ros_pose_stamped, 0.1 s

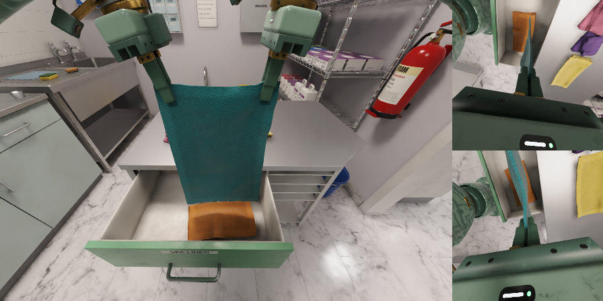R 528 -78 1117, 1 14 -99, 100 1 1, 3. L 526 114 1115, 1 -25 -97, 100 1 0, 3. Base. Head 0 40. Camera 226 0 1221, 77 0 -64, 0 -100 0
right_pose: {position: {x: 0.5277, y: -0.0780, z: 1.1172}, orientation: {x: -0.703, y: -0.708, z: -0.053, w: 0.047}}
right_gripper: {position: 0.0032}
left_pose: {position: {x: 0.5259, y: 0.1136, z: 1.1145}, orientation: {x: 0.700, y: 0.704, z: -0.086, w: 0.089}}
left_gripper: {position: 0.0031}
base: {forward: 0.0000, left: 0.0000, turn_left: 0.000}
head: {pan: 0.000, tilt: 0.697}

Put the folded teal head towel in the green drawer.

right_pose: {position: {x: 0.5342, y: -0.0779, z: 1.1112}, orientation: {x: -0.704, y: -0.706, z: -0.057, w: 0.042}}
right_gripper: {position: 0.0012}
left_pose: {position: {x: 0.5309, y: 0.1148, z: 1.1103}, orientation: {x: 0.703, y: 0.700, z: -0.084, w: 0.089}}
left_gripper: {position: 0.0018}
base: {forward: 0.0002, left: 0.0000, turn_left: 0.000}
